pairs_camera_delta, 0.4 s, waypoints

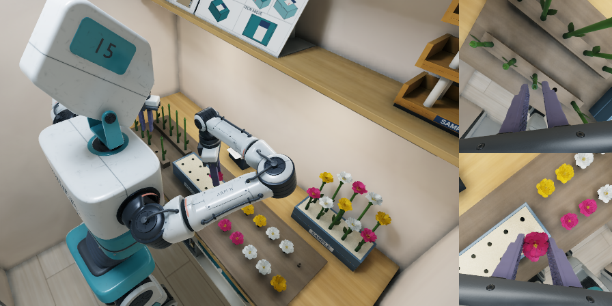R -46 89 999, 9 74 67, -8 68 -73, 41. L -377 -116 1256, -9 73 68, 99 12 1, 24. Base. Camera 945, 9 -73 -68

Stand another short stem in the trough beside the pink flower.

R: position x=-3 y=+13 z=+11 rotation rx=+0.0 ry=+0.0 rz=+0.1 grip=-7 | L: position x=-1 y=+10 z=+10 rotation rx=+0.0 ry=-0.1 rz=+0.0 grip=-5 | base forward=+0 left=+0 turn_left=+0.0
